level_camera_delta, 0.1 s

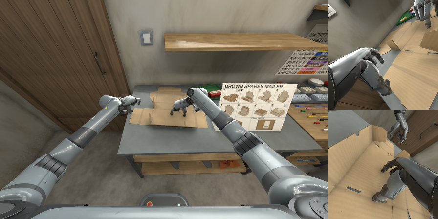R 99 606 509, -3 100 2, -98 -3 21, 51, tips 17 -1 124, 28 90 125, 6 44 74, -13 41 66. L -208 577 545, 13 97 21, -52 24 -82, 35, tips 17 -12 112, 27 -81 113, 6 -44 75, -13 -40 67. Base. Head 0 48. Camera 1423, 0 74 67, 100 0 0

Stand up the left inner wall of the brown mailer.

R503525498499499499504t499499500i501505500m500500500r500500499 L476515494499498500499t500500500i500501501m500500499r500500501 B500500500
